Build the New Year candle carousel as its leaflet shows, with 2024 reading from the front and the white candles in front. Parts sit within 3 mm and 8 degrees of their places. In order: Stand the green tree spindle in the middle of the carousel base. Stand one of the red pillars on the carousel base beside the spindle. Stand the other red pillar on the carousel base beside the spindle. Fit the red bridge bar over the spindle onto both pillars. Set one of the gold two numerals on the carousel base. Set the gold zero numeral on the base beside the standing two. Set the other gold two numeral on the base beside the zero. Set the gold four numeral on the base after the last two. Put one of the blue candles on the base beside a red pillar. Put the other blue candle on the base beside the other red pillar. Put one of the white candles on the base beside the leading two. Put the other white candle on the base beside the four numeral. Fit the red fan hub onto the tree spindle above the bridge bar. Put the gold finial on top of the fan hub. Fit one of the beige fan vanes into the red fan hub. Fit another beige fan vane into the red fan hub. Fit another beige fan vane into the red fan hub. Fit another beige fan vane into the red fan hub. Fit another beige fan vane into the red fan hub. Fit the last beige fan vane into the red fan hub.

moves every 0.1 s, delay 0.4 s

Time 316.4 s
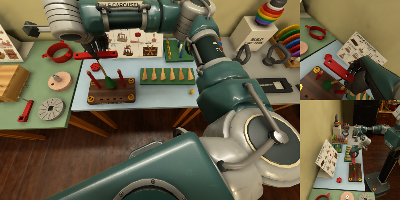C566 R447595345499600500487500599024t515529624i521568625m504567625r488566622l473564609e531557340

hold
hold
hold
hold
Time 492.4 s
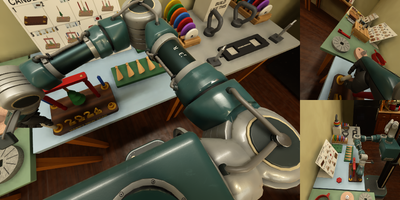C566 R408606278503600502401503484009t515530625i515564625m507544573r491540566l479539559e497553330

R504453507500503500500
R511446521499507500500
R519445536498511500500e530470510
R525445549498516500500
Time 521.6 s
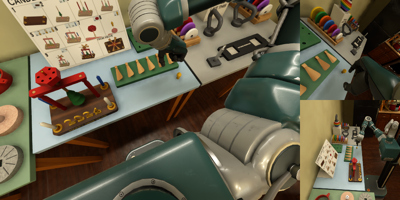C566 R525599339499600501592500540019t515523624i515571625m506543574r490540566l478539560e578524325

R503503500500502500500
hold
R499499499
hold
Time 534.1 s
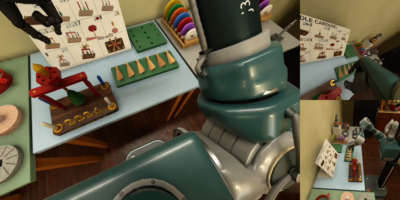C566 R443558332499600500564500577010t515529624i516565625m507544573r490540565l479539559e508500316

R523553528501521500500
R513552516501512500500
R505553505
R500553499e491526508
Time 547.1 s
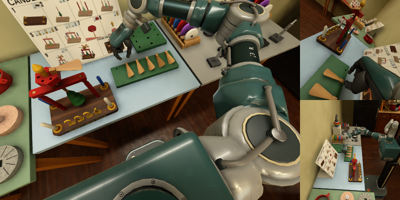C566 R471611359500600500407500464011t515528624i515565625m507544574r490540566l478539559e565560336

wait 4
R501501497
R503503496499501500500
R503510496
R501517498t500503500i500497500
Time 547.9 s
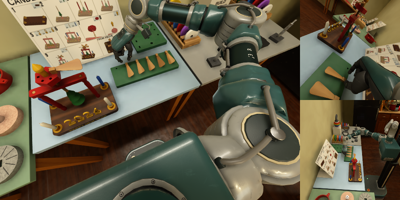C566 R471613359500600501407500464011t515528624i515565625m507544574r490540566l478539559e565560336

R499518499t500505499i500495499r500500499l501500500
R499514499t500502500i500498500r500500501
R499507498t500503499i500497499r500500499
Rt500499500i500501500r500500501
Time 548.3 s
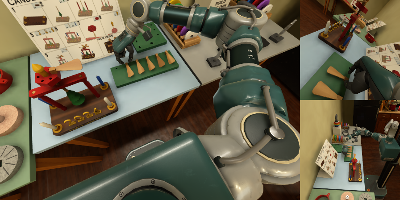C566 R472618358500600499406500465009t515530624i515564626m507544574r490540566l478539559e566562335

hold
Rt500500501i500499501
Rt500503501i500497501
Rt500504500i500496500
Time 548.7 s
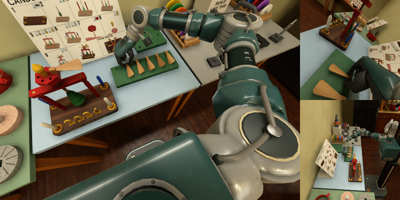C566 R472621358500600500406500465006t515531624i516562625m507544574r490540566l479539559e566564335

Rt500505500i501494500
Rt500501500i501494500
Rt500502499i500497499r500500499
R500500499t501507498i501494497m500500498r500500498l500500499
Ri501496498m500500497r500500497l500500497
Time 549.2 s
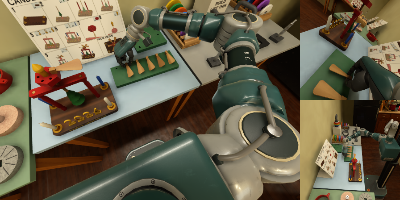C566 R472621358500600500406500465002t515534625i516559626m507544574r490540566l479539559e566564335

Rt501509498i501494498m500500497r500500497
Rt501507498m500500497r500500497l501500498
Ri501493498m500500497r500500497l500501498
Rm500500497l500501498
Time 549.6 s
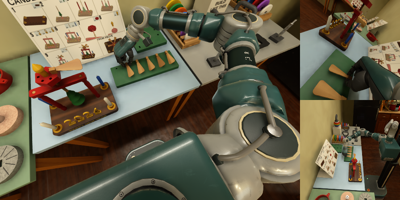C566 R472621358500600500406500465001t515534624i516557625m507544572r490540565l479539558e566564335

hold
R499498499m500500498r500501498l500500499
R499492499
R500483499
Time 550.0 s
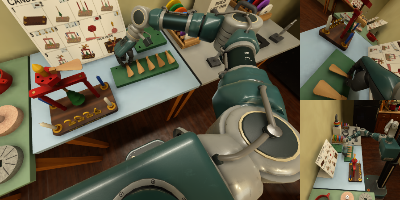C566 R472621358500600500406500465001t515535624i516558626m507544568r490540561l478540555e566564335

R500469499e502485501
R500457499
R499449498
R496448495500501500500
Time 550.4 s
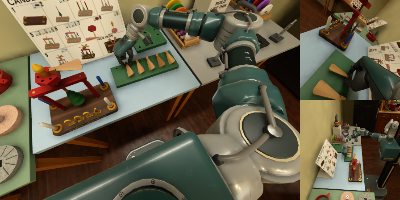C566 R472618358500600500406500465001t515535624i516558626m507544567r490541559l478540554e566563335

R489448486500503500500
R480448475499505500500e493474502
R471448464499508500500
R465448457498510500500
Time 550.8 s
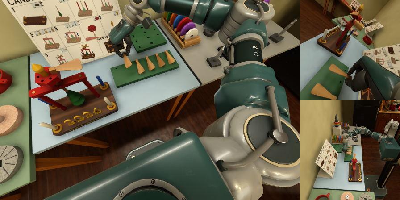C566 R472598358500600500406500465001t515535624i516558626m507544567r490541559l478540554e566555336

R462449453498511500500
R461448453498512501500e473465501
R461449452498512501500e470460498
R462450452498512501500e467459495
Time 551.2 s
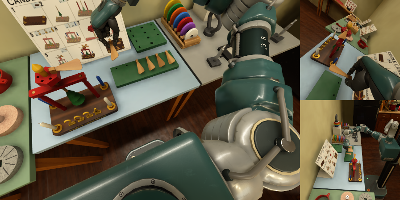C566 R461577345499600498403499475001t515535624i516558626m507544567r490541559l478540554e561544337

R462455452498511501500e465461492
R462464453498511502500e464464489
R462486454498512502500e465471488
R464509456498511502500e467480490
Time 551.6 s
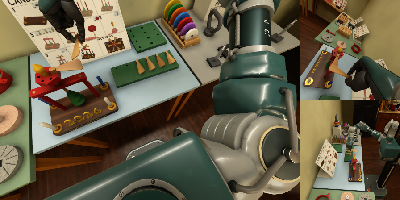C566 R445556325497600496400497492001t515535624i516558626m507544567r490541559l478540554e548528336

R472530464499509501500
R481540475499506501500
R490536486
R496524494500501501500
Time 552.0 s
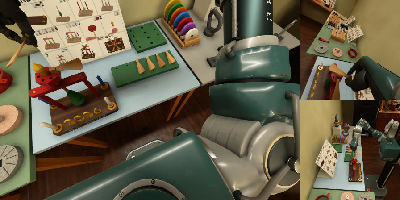C566 R429548307494600494400494507001t515535624i516558626m507544567r490541559l478540554e534515332

R500512498
R500504498
hold
hold
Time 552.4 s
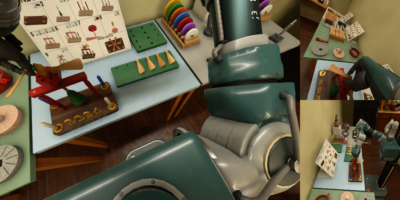C566 R424563300493600493401494513001t515535624i516558626m507544567r490541559l478540554e528516332

hold
hold
hold
hold
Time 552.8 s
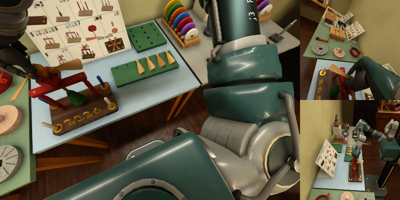C566 R424563300492599493401493513001t515535624i516558626m507544567r490541559l478540554e528516332

hold
R502503499499502501500
R503506499498503502500
R503506499
R501505500500501501500
R500505499
R500506498e499499499
hold
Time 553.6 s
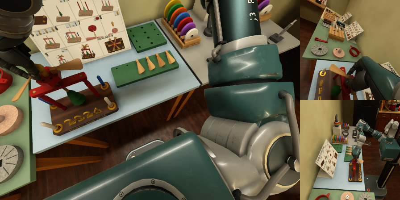C566 R425565300490599492402492515001t515535624i516558626m507544567r490541559l478540554e529517333

R499501499
hold
hold
hold
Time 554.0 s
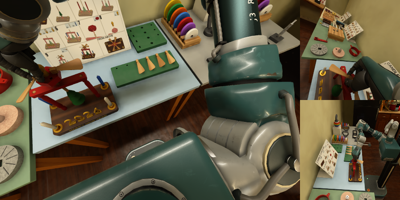C566 R425567300490599492402491516001t515535624i516558626m507544567r490541559l478540554e530517333

R500502498
R500504498
R499505498
R499505499
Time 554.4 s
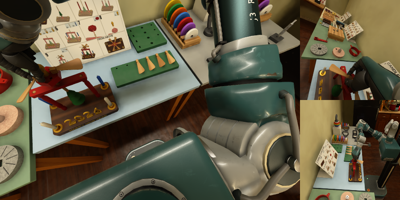C566 R425567300490599492402491516001t515535624i516558626m507544567r490541559l478540554e530517333

hold
hold
hold
hold
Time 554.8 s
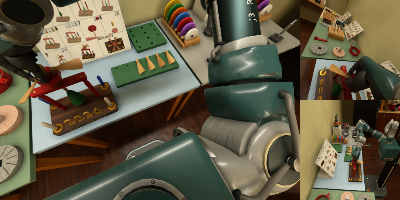C566 R425569300490599492402491516001t515535624i516558626m507544567r490541559l478540554e529518333

Rr500501500
Rt500503499i500497499
Rt500499500i500501500r500499500
Rr500499500
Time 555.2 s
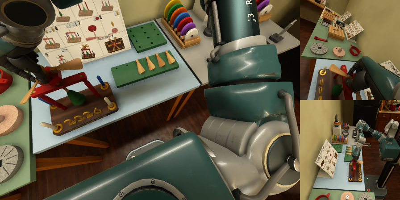C566 R425569300490599492402491516001t515535624i516558626m507544567r490541559l478540554e529518333

Rt500499500i500502500
Rt500498500i500502500
Rt500497500i499503500
Ri499503500m500500502r500500501l500500501
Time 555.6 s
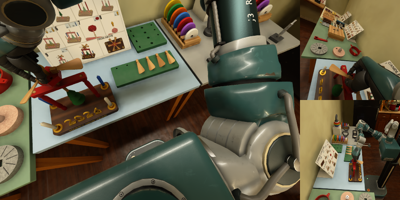C566 R425569300490599492402491516003t515533625i516559626m507544567r490540559l478540554e529518333

Rt500499500r500500502l500500502
Rm499501504l500500503
Rr500500502
Rm500500502r500500502
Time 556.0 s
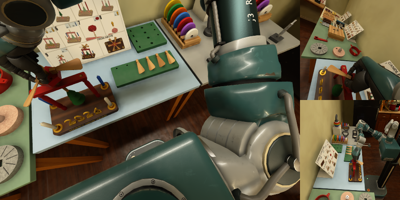C566 R425569300490599492402491516007t515531625i515562626m507544567r490540559l478540554e529518333

Rm500500502r500500502l500500502
Rm500500502r500500502
Rm500500502r500500502
Rm500500502r500500503l501499501
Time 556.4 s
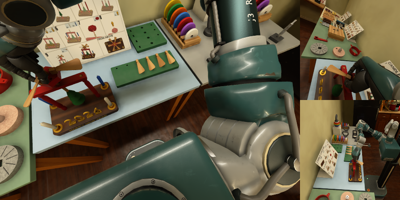C566 R425569300490599492402491516008t515531625i515563626m506544571r490540562l478540557e529518333

Rm500499502r500500503l501499501
Rm500499502
Rr499500502
R499499498
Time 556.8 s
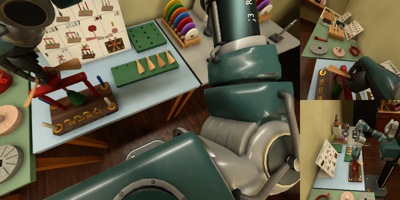C566 R425569300490599492402491516008t515531625i515563626m506544573r490540565l478540559e529518333

R499492498
R501481500t500498500i500502500r500500501
R505466504500499499500r500500499
R512458512501497499500
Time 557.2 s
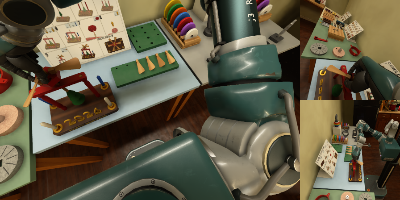C566 R425568300490599492402491516008t515531625i515563626m506543575r490540567l479539559e529518333

R522464523501494499500m500500499
R532476534501492499500e536512506
R538488541501490498500e539519507
R541498542502489498500e539523506
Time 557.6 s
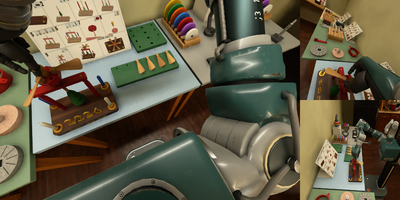C566 R427556303491599492401492514010t515529625i515564626m506543575r490540567l479539559e533515332

R541511542502489498500e538530506
R542522542502489498500e537532504
R542536543502489498500e536536502
R542546543502489498500e535536499
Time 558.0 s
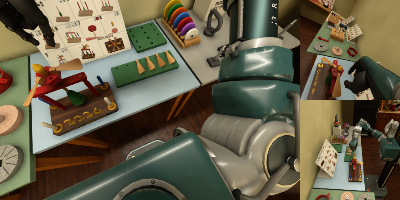C566 R442550319493600493400493501010t515529624i515565626m506544574r490540566l479539559e548522334

R541552543502489498500
R541552543503489499500
R541553543503489499500
R540552541503490499500e519526494
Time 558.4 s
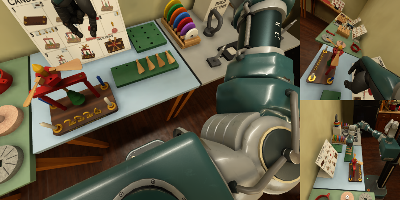C566 R460564337497600495401496486010t515529624i515565626m506544574r490540566l479539559e563536335

R534552534502491499500e513522495
R525552525502493499500e508521496
R514552514e503522498
R506546506e502518498
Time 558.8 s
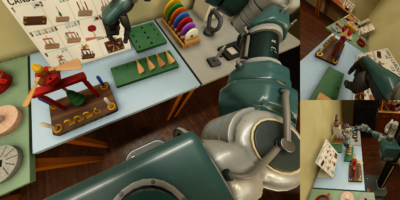C566 R480589357499600498405499470010t515529624i515565626m506544574r490540566l479539559e573550333

R501535500e500514499
R499522499501500500500e499509500
R499510498
hold
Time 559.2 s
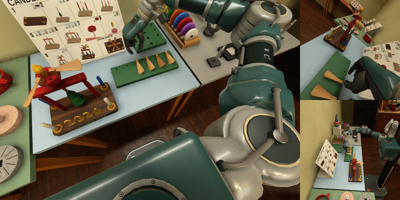C566 R485610363500600499406500465010t515529624i515565626m506544574r490540566l479539559e575558332

hold
hold
hold
hold
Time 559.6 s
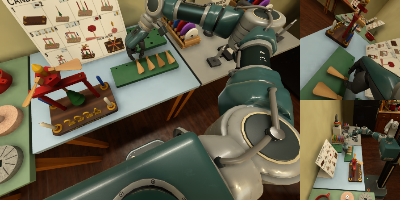C566 R485614363500600500406500465010t515529624i515565626m506544574r490540566l479539559e575560332

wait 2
R499502500
R499506500
R499512500
R499516499t500501500i500498500
R499514498t500502500
R499509498
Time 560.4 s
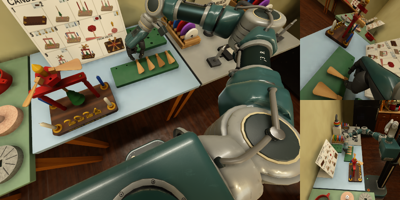C566 R485615363500600500406500465010t515529624i515565626m506544574r490540566l479539559e574560332

hold
R500501499
R500500499
Rt500505500i501494500
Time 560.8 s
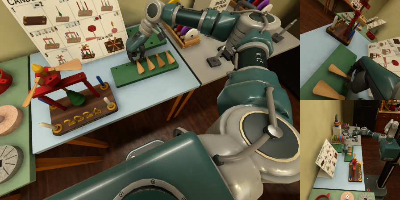C566 R485620363500600500406500465008t515530624i515563626m506543574r490540566l479539559e574563332

hold
Rt500505500i501493500
Rt500501499i500497499
Rt501505498i501493497m500500499r500500498l500500499
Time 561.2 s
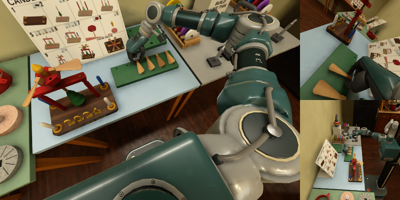C566 R485620364500600500406500465006t515532625i516561626m506543574r490540566l479539559e574563332

Rt501506498i501493497m500500497r501500497l500500497
Rt501507498
Rm500500497r500500497l501501497
Rm500500497r500500497
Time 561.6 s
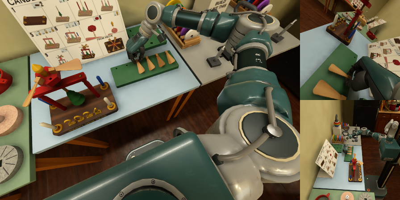C566 R485620364500600500406500465002t515534624i516558626m506543574r490540566l479539559e574563332

Rm500500497r500500497l500501498
hold
R499494498m500500497r500501498l500500499
R499486498
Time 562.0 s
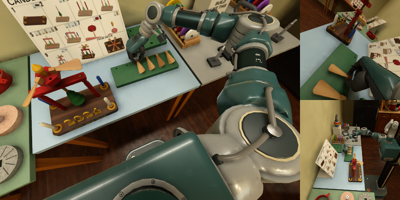C566 R485621363500600500406500465001t515534624i516557625m507544570r490540562l479540555e574563332

R499472494
R497458487500498500500e505483499
R492448473500495500500e503479500
R486444457500492500500e501477501
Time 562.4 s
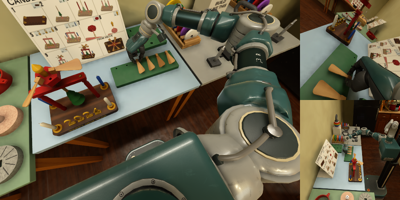C566 R485618363500600500406500465001t515534624i516557625m507544567r490541560l478540554e574562332

R480444446500490500500
R475444442500488500500
R470444443499487500500
R466445446499488500500e468474511
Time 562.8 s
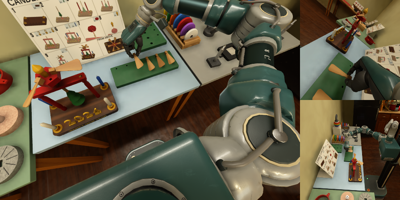C566 R481596350500600500409500458001t515534624i516557625m507544566r490541559l479540554e575554332

R463446450499488500500e460472511
R459447453499488500500e452469509
R455456457499488501500e445474507
R451470460499488501500e441480504
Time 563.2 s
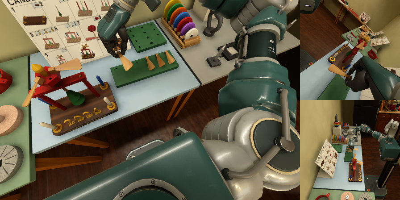C566 R470576331499600500417499445001t515534624i516557625m507544566r490541559l479540554e566545335

R448488464499488501500e439489501
R446503469500489501500e439499499
R453514475500491500500e448505497
R465519483500493501500e463508497
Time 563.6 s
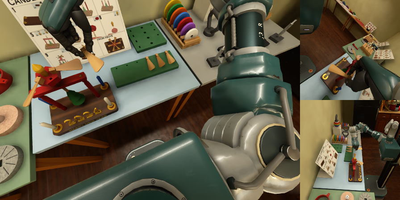C566 R449557311499600499429498429001t515534624i516557625m507544566r490541559l479540554e544533338

R480516491500496501500
R492508496
hold
hold
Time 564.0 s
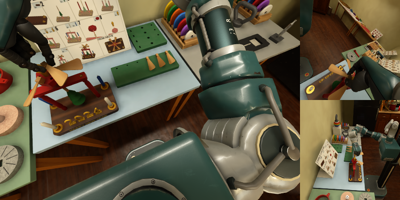C566 R433562303499600499438499422001t515534624i516557625m507544566r490541559l479540554e523533337

hold
hold
hold
hold
